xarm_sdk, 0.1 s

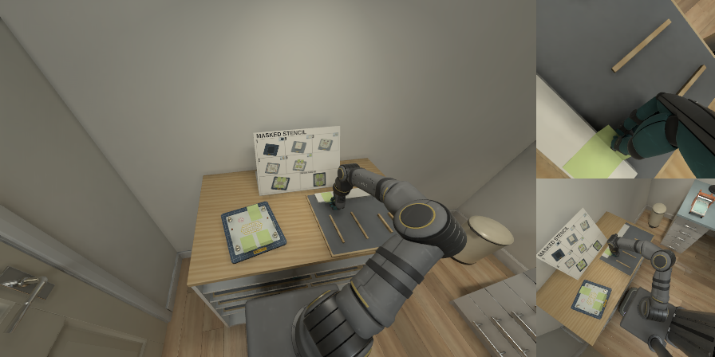R 492 -234 35, 66 0 -75, -75 0 -66, 0, tips 13 34 105, 18 44 106, 3 45 106. Base. Camera 21 144 660, 73 -13 -68, -17 -99 0
arm.set_servo_cartesian([491.9, -234.0, 35.3, -138.3, 0.0, -90.1])
arm.set_gripper_position(0)
arm.move_thumb(12.8, 34.1, 104.6)
arm.move_index(17.6, 44.3, 105.5)
arm.move_middle(3.3, 44.8, 105.6)
base.move(0.0, 0.0, 0.0)

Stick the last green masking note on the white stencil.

arm.set_servo_cartesian([493.5, -233.7, 37.1, -148.3, -0.1, -90.1])
arm.move_thumb(16.3, 59.3, 91.1)
arm.move_index(16.1, 28.1, 96.5)
arm.move_middle(4.3, 36.6, 100.1)
base.move(0.0, 0.1, 0.0)
